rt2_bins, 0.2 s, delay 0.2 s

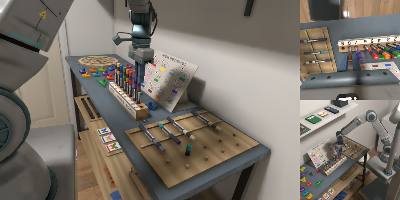R 407 372 149, 0 1 -100, -18 98 1, 13. Base. Camera 202 -280 391, 33 84 -43, 94 -33 7

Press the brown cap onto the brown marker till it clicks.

0 128 128 128 128 128 128 191 128 128 128
